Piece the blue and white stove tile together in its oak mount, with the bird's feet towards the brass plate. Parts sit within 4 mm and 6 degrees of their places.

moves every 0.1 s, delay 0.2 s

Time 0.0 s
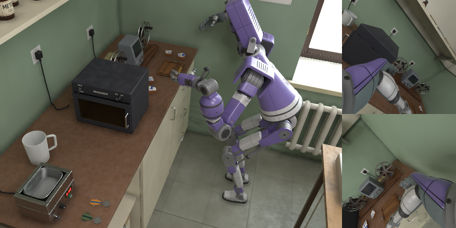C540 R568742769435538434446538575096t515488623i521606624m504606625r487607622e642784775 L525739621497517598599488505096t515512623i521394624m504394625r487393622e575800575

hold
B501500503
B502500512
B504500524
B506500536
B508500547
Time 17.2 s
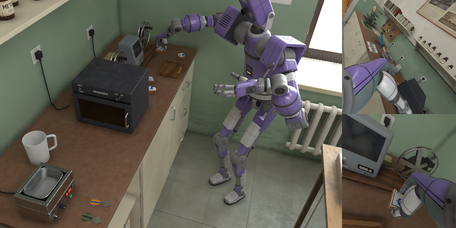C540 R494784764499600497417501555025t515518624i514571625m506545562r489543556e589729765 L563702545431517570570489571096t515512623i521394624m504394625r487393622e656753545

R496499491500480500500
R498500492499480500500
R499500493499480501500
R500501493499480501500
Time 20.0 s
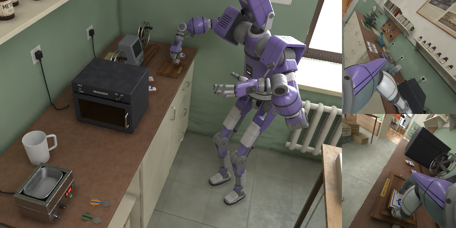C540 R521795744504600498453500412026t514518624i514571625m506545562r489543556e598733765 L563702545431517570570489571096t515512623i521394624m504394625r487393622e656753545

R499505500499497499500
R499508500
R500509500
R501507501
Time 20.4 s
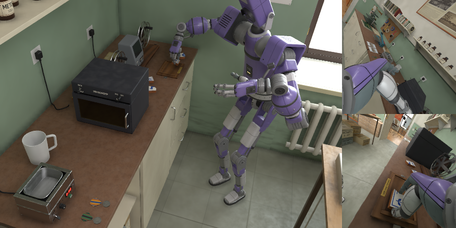C540 R521796744505600497455499411026t514518624i514571625m506545562r489543556e597733764 L563702545431517570570489571096t515512623i521394624m504394625r487393622e656753545

R502503501
R502502501
R501502501
R501502500
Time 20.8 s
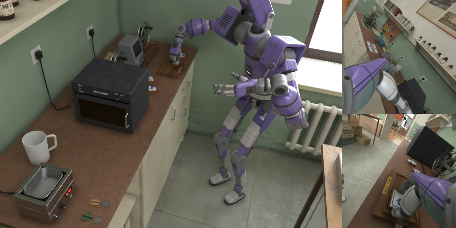C540 R521799744505600497456500410026t514518624i514571625m506545562r489543556e597734764 L563702545431517570570489571096t515512623i521394624m504394625r487393622e656753545

R500501500
R500500500
hold
Rt501514498i502486497
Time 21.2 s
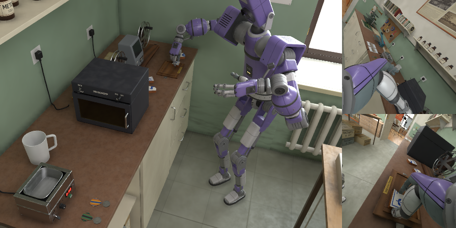C540 R521800744505600497456500410026t514518624i514571625m506545562r489543556e597734764 L563702545431517570570489571096t515512623i521394624m504394625r487393622e656753545

Rt500505499i501495499
Rt500499500i500501500
Rt500499500i500501500
Rt500499500i500502500
Rt500498500i500502500
Rt500496500i500504500
Rt500497500i500504500m500500501r500500501
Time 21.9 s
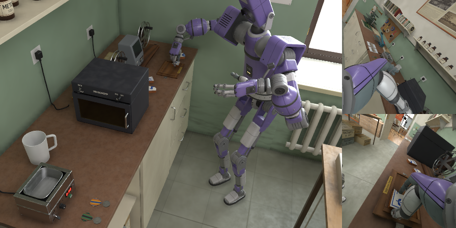C540 R521799744505600497456500410029t514515624i514573625m506545562r489543556e597734764 L563702545431517570570489571096t515512623i521394624m504394625r487393622e656753545

Rt501500500i500504500m500499505r500499505
Rm500498507
R500499500m500498508r501499505
R500491500i501501500m500500506r501499505
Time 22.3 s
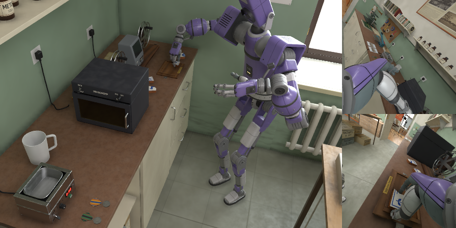C540 R521799744505600497456500410034t514513624i514578625m506544565r489542559e597734764 L563702545431517570570489571096t515512623i521394624m504394625r487393622e656753545

R500482500m500500504
R499473501500504499500m500500503r500499503
R497467503500508499500
R495463505499513498500e507488504
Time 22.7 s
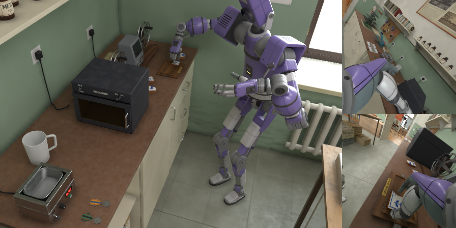C540 R521794744505600497455500411033t515514624i515579625m506543573r490541565e598733764 L563702545431517570570489571096t515512623i521394624m504394625r487393622e656753545

R493462507499517497500e507487504
R493461508499520497500e507487504
R493463508499520497500e506493502
R494466508498519497500e504500500
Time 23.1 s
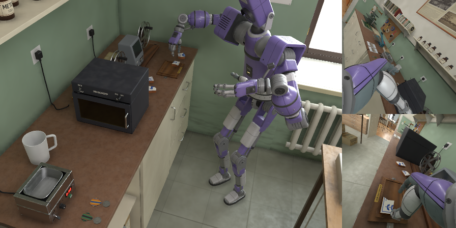C540 R519779746508600495438501422033t515514624i515579625m506543574r490540566e600729766 L563702545431517570570489571096t515512623i521394624m504394625r487393622e656753545

R494468508498519497500e502501500
R494468508498520498500
R495469508498520498500e501498500
R495470508498519498500e498503499
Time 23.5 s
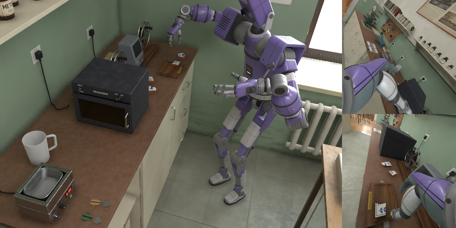C540 R517764750510599490418502442033t515514624i515579625m506543574r490540566e602727766 L563702545431517570570489571096t515512623i521394624m504394625r487393622e656753545

R495471509498519498500
R496472509498519498500
R497472509497520498500
R498473508497519498500
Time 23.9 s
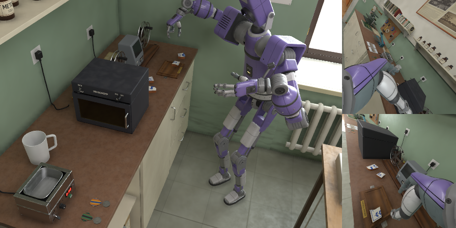C540 R514752753509598484406503467033t515514624i515579625m506543574r490540566e602727766 L563702545431517570570489571096t515512623i521394624m504394625r487393622e656753545

R498474509498519498500e496502500
R499475510498520499500e493504500
R500477510497520499500e497500500
R501477510497519499500e501492502
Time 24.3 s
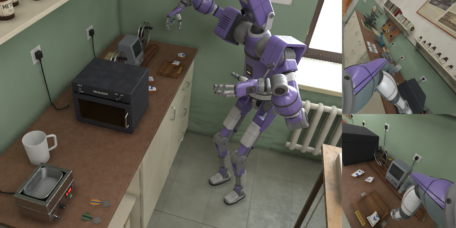C540 R514741757506598479400505495033t515514624i515579625m506543574r490540566e601725767 L563702545431517570570489571096t515512623i521394624m504394625r487393622e656753545

R502480509498519499500
R503482509498517500500
R503487508498514500500
R503491506498511500500
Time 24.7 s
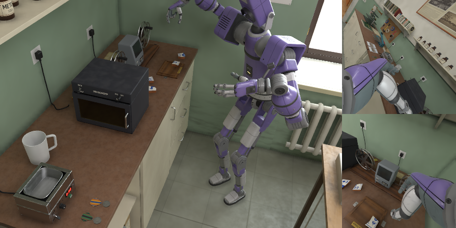C540 R514731760500597474403506523033t515514624i515579625m506543574r490540566e601723767 L563702545431517570570489571096t515512623i521394624m504394625r487393622e656753545

R503494504499507500500
R502498502500503500500
hold
hold
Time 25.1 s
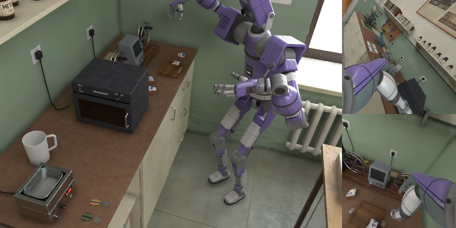C540 R515728763496596472407507536033t515514624i515579625m506543574r490540566e601722768 L563702545431517570570489571096t515512623i521394624m504394625r487393622e656753545

R500500500500500500500 B501499503
B505496512
B512492526
B518488540
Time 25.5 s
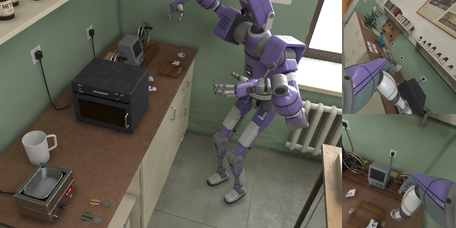C540 R514728762496596472407507535033t515514624i515579625m506543574r490540566e601722767 L564702545431517570569489571096t515512623i521394624m504394625r487393622e656753545

B524485552
B529482561
R499500500 B532480569
B535479576
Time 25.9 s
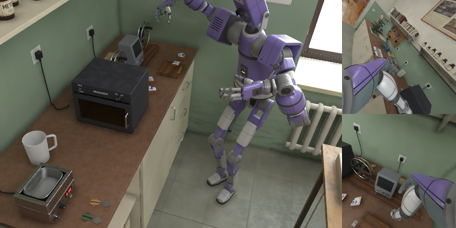C540 R492728748500596472403507524033t515514624i515579625m506543574r490540566e581722764 L568702538423517561560489579096t515512623i521394624m504394625r487393622e659753549

B537478579
B536478577
B535479575
B532481569
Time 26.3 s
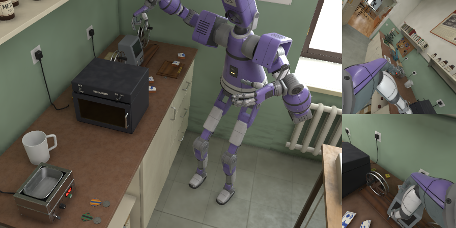C540 R457728716506596473400507502033t515514624i515579625m506543574r490540566e542722752 L577702528411517542541489591096t515512623i521394624m504394625r487393622e663753558

B529483562
B524485554
B518488541
B512491529
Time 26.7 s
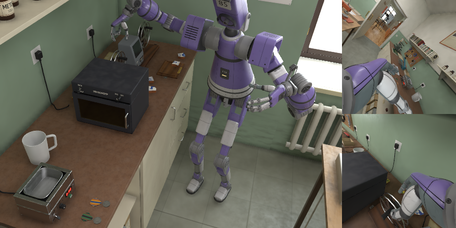C540 R433728681511596475402507482033t515514624i515579625m506543574r490540566e508722732 L587702520405517524523489597096t515512623i521394624m504394625r487393622e666753567

B506496514
hold
hold
hold
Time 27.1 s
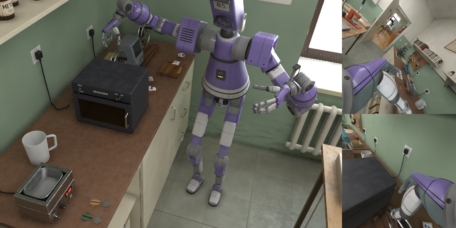C540 R426728668513596476403507475033t515514624i515579625m506543574r490540566e494722722 L591702518403517517516489598096t515512623i521394624m504394625r487393622e667753572

hold
hold
hold
hold
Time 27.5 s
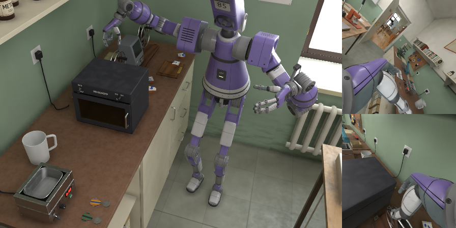C540 R427728668513596475403507476033t515514624i515579625m506543574r490540566e494722722 L592702518403517518516489598096t515512623i521394624m504394625r487393622e667753572

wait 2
R492506508500504500500t501496500i500504500
R482512517500509501500t501491500i500510500
R472519524501514501500t500486500i500515500
R465524527501517502500t500488500i500512500
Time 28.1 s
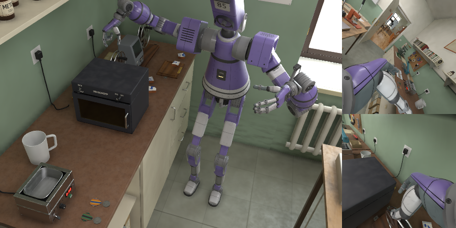C540 R425729669512596475403507478034t515513624i515580625m506543574r490540566e495722722 L592702518403517518516489598096t515512623i521394624m504394625r487393622e667753572

R460527525502518501500t500492500
R456529522502519501500
R454531515503519500500e482494489
R454534509504519499500e476490485
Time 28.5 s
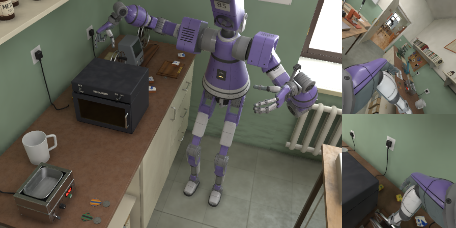C540 R411738680506596474400506500056t515498624i515595625m506543574r490540566e494723721 L592702518403517518516489598096t515512623i521394624m504394625r487393622e667753572

R456537502506518498500e471488480
R459541499507518497500e468489474 Le500500501
R466546501508518495500e469494469
R472548505509518495500e470494467
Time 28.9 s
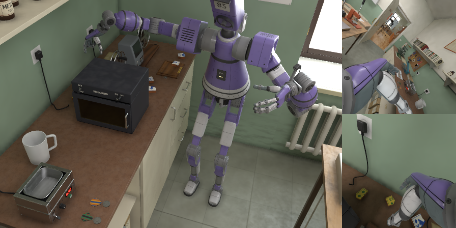C540 R393752684502598478404508526057t515497624i515596625m506543574r490540566e484720715 L592702518403517518516489598096t515512623i521394624m504394625r487393622e667753571

R480547515509518495500
R487544525508517495500
R496539536507516496500
R501530541505514498500
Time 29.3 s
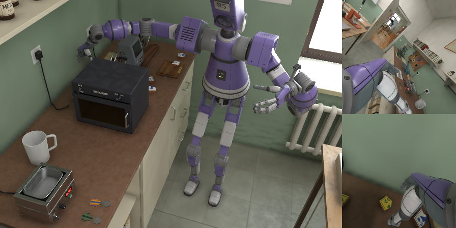C540 R381771687506599489414511550057t515497624i515596625m506543574r490540566e472717702 L592702518403517517516489598096t515512623i521394624m504394625r487393622e667753571

R507523545504512499500
R510518546503511500500
R514514547502510500500e506505510
R515511547501509501500
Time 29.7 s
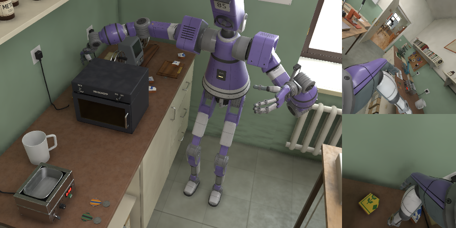C540 R381785704509599495427510567057t515497624i515596625m506543574r490540566e468716696 L592702518403517518516489598096t515512623i521394624m504394625r487393622e667753572

R514507544500508502500
R513505539500506502500
R510503528501504501500
R507502520501503501500
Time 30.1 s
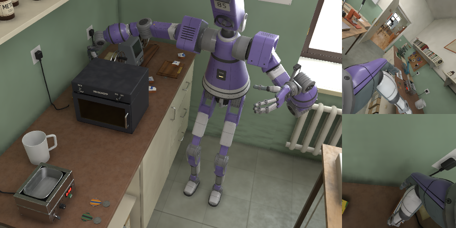C540 R387790723507600495437508577057t515497624i515596625m506543574r490540566e472719702 L592702518403517518516489598096t515512623i521394624m504394625r487393622e667753572

R503501510
hold
hold
R506509498
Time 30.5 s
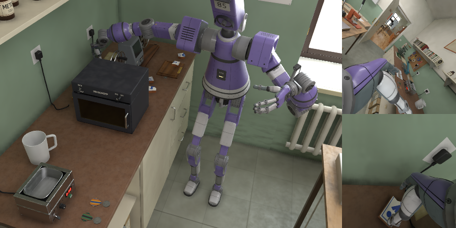C540 R390791732505600496440507580057t515497624i515596625m506543574r490540566e475720705 L592702518403517518516489598096t515512623i521394624m504394625r487393622e667753572

R511518496
R512522498
R508520497
R505516498
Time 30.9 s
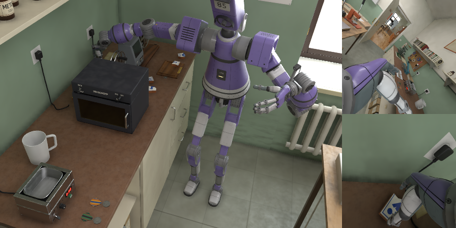C540 R392794732505600496440506580057t515497624i515596625m506543574r490540566e476721707 L592702518403517518516489598096t515512623i521394624m504394625r487393622e667753572

R502512499
R500506500
R500502500
hold
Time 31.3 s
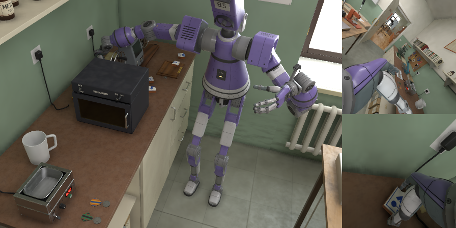C540 R395801731505600496440506580057t515497624i515596625m506543574r490540566e477724707 L592702518403517518516489598096t515512623i521394624m504394625r487393622e667753572

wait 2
Rt500504500i500497500
Rt500506500i500494500
Rt500506500
Rt500506500i500495500
Rt500506500i500494500
